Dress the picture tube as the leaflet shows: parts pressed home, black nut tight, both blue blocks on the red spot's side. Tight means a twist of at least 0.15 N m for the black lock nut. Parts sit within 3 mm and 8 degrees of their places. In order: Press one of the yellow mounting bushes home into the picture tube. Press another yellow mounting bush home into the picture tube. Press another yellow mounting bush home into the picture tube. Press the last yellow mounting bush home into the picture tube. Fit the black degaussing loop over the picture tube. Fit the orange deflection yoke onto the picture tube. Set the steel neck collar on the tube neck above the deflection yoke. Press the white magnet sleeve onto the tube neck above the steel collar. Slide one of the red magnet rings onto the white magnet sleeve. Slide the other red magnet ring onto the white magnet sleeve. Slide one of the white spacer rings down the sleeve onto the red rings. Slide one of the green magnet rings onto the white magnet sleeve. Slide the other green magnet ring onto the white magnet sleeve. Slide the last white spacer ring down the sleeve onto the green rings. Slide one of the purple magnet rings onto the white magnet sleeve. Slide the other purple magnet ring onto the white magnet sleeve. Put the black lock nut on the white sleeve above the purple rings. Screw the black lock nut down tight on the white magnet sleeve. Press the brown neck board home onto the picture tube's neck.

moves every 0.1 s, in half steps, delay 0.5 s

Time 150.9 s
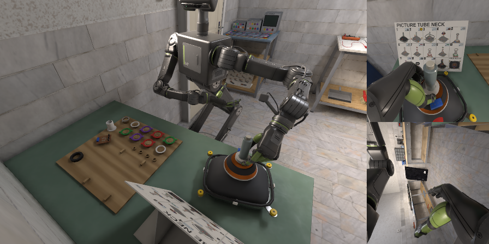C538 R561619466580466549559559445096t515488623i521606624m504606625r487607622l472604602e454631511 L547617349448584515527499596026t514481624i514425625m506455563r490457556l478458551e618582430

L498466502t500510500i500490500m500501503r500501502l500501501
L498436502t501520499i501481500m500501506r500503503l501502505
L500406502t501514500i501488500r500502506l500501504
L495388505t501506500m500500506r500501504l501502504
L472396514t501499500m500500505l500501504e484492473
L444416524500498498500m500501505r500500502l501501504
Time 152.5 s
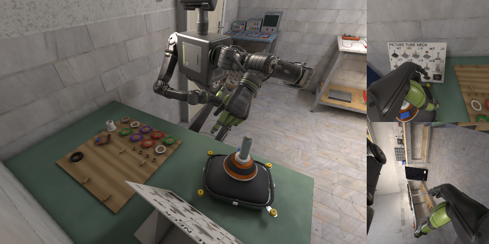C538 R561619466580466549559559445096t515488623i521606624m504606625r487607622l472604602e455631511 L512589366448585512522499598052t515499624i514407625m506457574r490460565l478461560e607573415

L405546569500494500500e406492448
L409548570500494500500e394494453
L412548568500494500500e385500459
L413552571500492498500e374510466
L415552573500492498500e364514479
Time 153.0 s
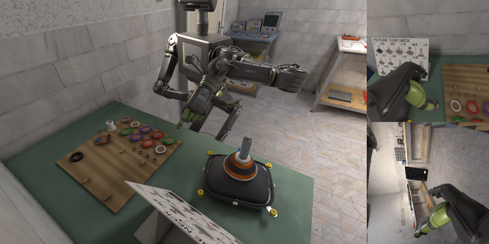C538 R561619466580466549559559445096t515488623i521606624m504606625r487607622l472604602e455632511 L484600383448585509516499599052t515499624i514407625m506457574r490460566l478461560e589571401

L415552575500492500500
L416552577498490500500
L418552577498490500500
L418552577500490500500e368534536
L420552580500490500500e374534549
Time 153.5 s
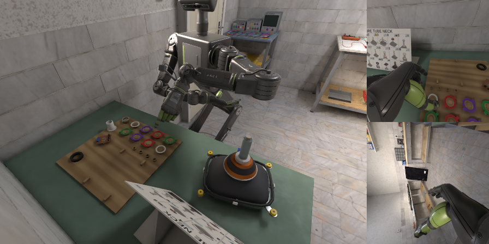C538 R560619466580466549559559445096t515488623i521606624m504606625r487607622l472604602e455632511 L460615402449586506510499599052t515499624i514407625m506457574r490460566l478461560e555571391

L420550582500490500500e380538562
L418548583500488500500e387540573
L418544583500486500500e393538586
L419540586500486498500e402534595
L419534588500484500500e410530607
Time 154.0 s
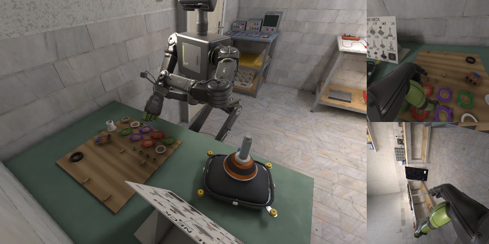C538 R560619466580466549559559445096t515488623i521606624m504606625r487607622l472604602e455631511 L439628421449586501501500600052t515499624i514407625m506457574r490460566l478461560e517581398

L422528584500484500500e425542615
L436520568500486500500e450538600
L457516546500490500500e465520576
L479506523
L495500507500498502500
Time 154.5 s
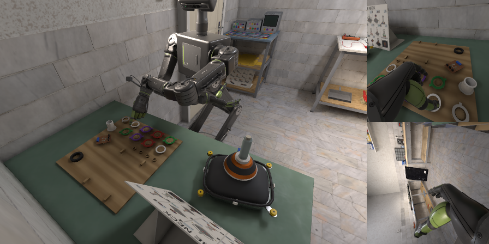C538 R560619466580466549559559445096t515488623i521606624m504606625r487607622l472604602e455632511 L414643446450587494487500599052t515499624i514407625m506457574r490460566l478461560e489591423

hold
L502498500500500500500
L502500500t500494500i501505500
L502506502i501509500
L501514504t500495500i500504500e505518505
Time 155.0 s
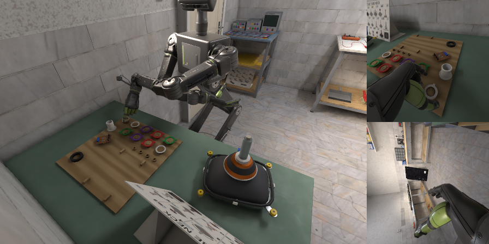C538 R560619467580466549559559445096t515488623i521606624m504606625r487607622l472604602e455631511 L404646457451587489479500598052t515499624i514407625m506457574r490460566l478461560e481596440

L501516506t500495500i500504500e505524509
L501516504t500490500i500509500m500500499r500500499l501499499e505522509
L502516502t500497500i500503500m500499500r500500501l501500500
L502518502t501487499i501512499m500500499r500500499l500500499
L502518500t500503500i500497500m500500501r500500501l500500501
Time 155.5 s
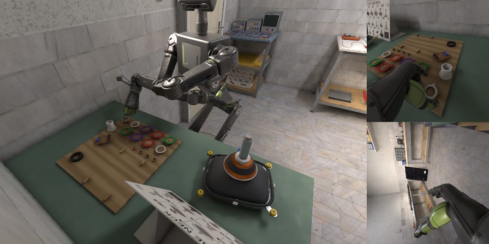C538 R560619466580466549559559445096t515488623i521606624m504606625r487607622l472604602e455631511 L404648457451587489479500598043t515493624i515414626m506457574r490460566l478461560e481598441

L502516500
Le506514503
hold
Ll500500499
hold
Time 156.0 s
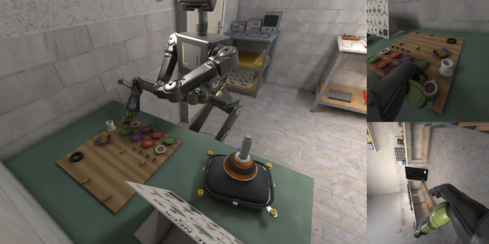C538 R560619466580466549559559445096t515488623i521606624m504606625r487607622l472604602e455631511 L405653457451587489479500598028t516483624i516424625m506457573r490460566l479461559e482602443

hold
hold
L502500500
L504500501
hold
hold
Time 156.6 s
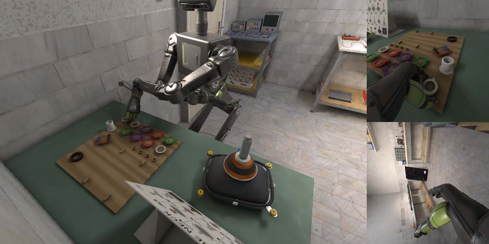C538 R560619466580466549559559445096t515488623i521606624m504606625r487607622l472604602e455631511 L405655457451587489479500598038t515490624i515417626m506457574r490460567l478461559e483604443

hold
Lt500495500i500505500
hold
Lt500495500i500505500
Lt500496500i500505500
Lt500496500i500505500
Lt500496500i500506500
Lt500496500i500506500
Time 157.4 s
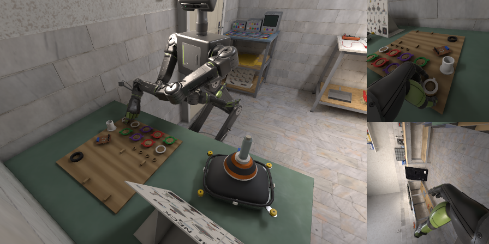C538 R560619466580466549559559445096t515488623i521606624m504606625r487607622l472604602e455631511 L405655457451587489479500598033t515486624i515421626m506457574r490460567l478461559e483604443

Li500505499r500500499
Lt501485497i502515496m500500497r500500497l501500498
Lt502474493i503524492
Lt502471492i503527492m500500497r500500497l501500497
Lt502470492i503528491m500500497r500500497
Lm500500497r500500497l501500498
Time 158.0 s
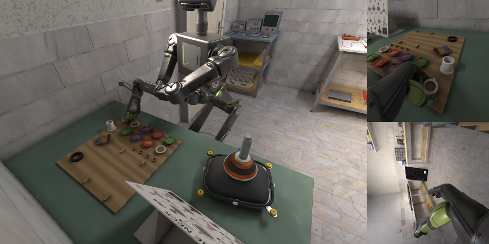C538 R560619466580466549559559445096t515488623i521606624m504606625r487607622l472604602e455631511 L405655457451587489479500598026t515483625i515427626m506457574r490460566l478461559e483604443

Lt502471492i505528491m500500497r500500497l500500498
Lm500500497r500500497l500500498
L502484498
L507458493500502500500m500500497r500499497l500499498
L527444469500508500500
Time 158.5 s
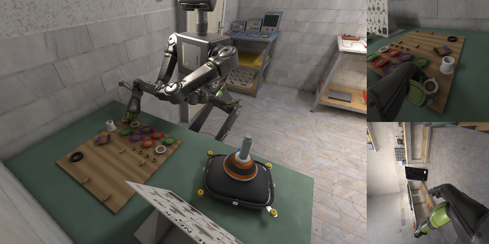C538 R560619466580466549559559445096t515488623i521606624m504606625r487607622l472604602e455631511 L405655457451587489479500598023t515481624i514428625m506457570r490460562l479461556e483604443

L553446437500518500500e547476398
L575452416500524500500m500499498r499499499l500499499e574472373
L583450413500526500500e592470376
L584450417500526500500e602466389
L586448421500528500500m500499499r500499499l500499499e615462401
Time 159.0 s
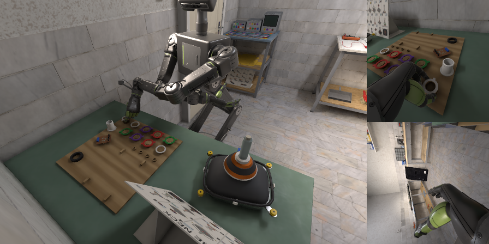C538 R560619466580466549559559445096t515488623i521606624m504606625r487607622l472604602e455631511 L406649456451587490480500598023t515480624i516428625m506457565r491459558l479460553e484602437

L587448427500528500500e625460415
L589446430500526500500e637460428
L590448432498526498500e645456444
L590448432498528498500e657452460
L592448434500528500500e664456481
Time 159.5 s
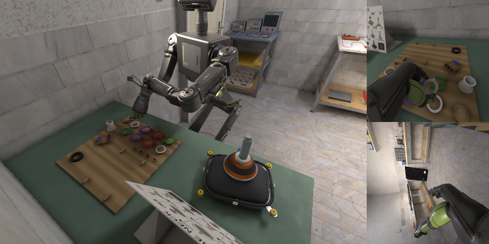C538 R560619466580466549559559445096t515488623i521606624m504606625r487607622l472604602e455631511 L429635431450587503506500600024t515480624i516428625m506455563r490458557l478459551e510593405

L594446436500526500500e668456499
L594448438500526500500
L595450439500526498500
L597450439500524498500
L597452439500524500500
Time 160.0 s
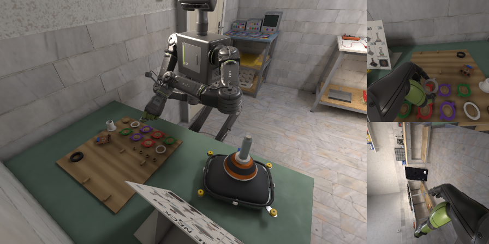C538 R560619466580466549559560445096t515488623i521606624m504606625r487607622l472604602e455631511 L451622414452587514529500596024t515480624i516428625m506455562r490458556l478458551e551581391

L597454439500526500500
L597454439500526500500
L597456441500524500500
L597458441500524500500
L599460441500524500500e536506531
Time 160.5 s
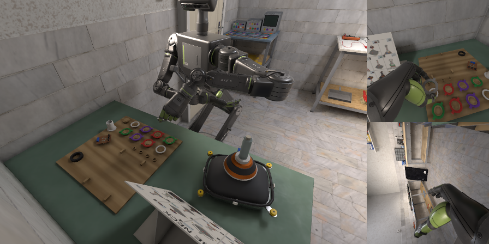C538 R561619466580466549559559445096t515488623i521606624m504606625r487607622l472604602e455631511 L477608396457587526551500586024t515480624i516428625m506455562r490458556l478458551e590572401

L599464441500524500500
L599466439498522500500
L600468437498522498500
L600470437500520498500
L600476435500520500500t504471492r500499500
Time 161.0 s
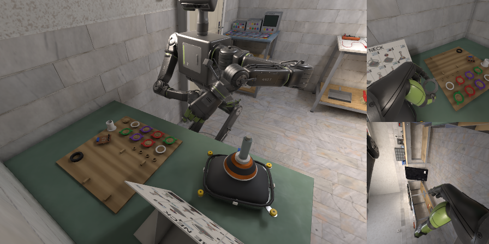C538 R561619466580466549559559445096t515488623i521606624m504606625r487607622l472604602e455632511 L505596378463586534568500573024t515480624i516428625m506455562r490458556l478458551e607570414

L598482433498518500500
L594490433498516498500
L579502442498514498500
L556514457500510498500
L532516474501506496500
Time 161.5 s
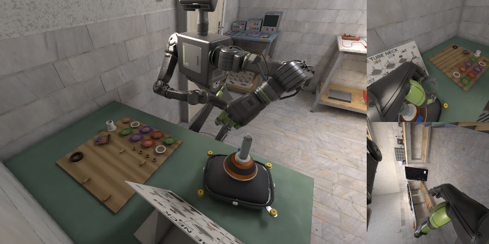C538 R561619466580466549559559445096t515488623i521606624m504606625r487607622l472604602e454632511 L534588361470586541581500559024t515480624i516428625m506455562r490458556l478458551e606571414

L511510491
hold
hold
hold
L498498502
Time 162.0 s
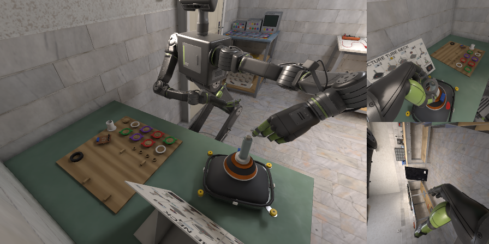C538 R561619466580466549559560445096t515488623i521606624m504606625r487607622l472604602e454632511 L556589346475586544587501549024t516481624i516428625m506455562r490457556l478458551e595570405

L496498501
L483496506
L468498512500502500500
L462500515
L460500514500502500500
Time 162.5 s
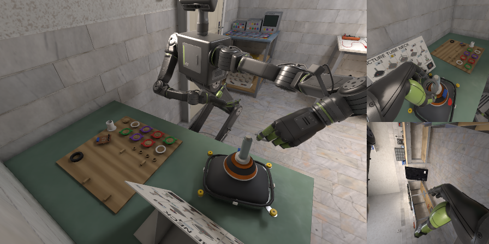C538 R561619466580466549559559445096t515488623i521606624m504606625r487607622l472604602e454632511 L556590345476586544588500548024t516481624i516428625m506455562r490457556l478458551e595570404

L468510510
L481518507
L491514505
hold
hold
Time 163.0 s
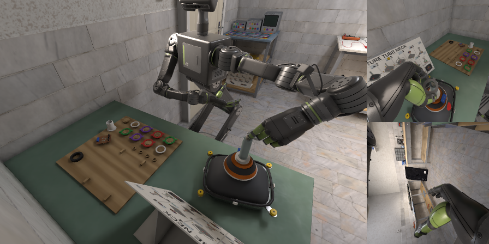C538 R561619466580466549559559445096t515488623i521606624m504606625r487607622l472604602e454632511 L549590347477587545588500547024t516481624i516428625m506455562r490457556l478458551e596570405

hold
hold
hold
L499496504
L497496504
hold
